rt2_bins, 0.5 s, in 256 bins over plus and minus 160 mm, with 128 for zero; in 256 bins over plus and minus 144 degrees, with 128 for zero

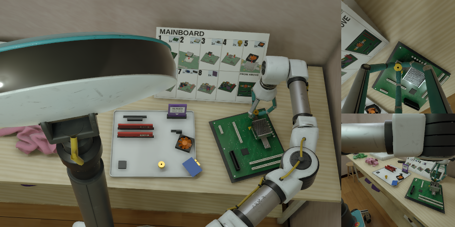R 690 -383 70, -1 0 -100, -89 -45 1, 18, tips 0 -16 199, 13 9 200, -12 9 199. Base. Camera -144 -150 1472, 48 6 -88, 17 -99 3

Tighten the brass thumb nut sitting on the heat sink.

0 128 128 127 128 128 72 250 128 128 128 128 128 128 128 128 128 128 128 128
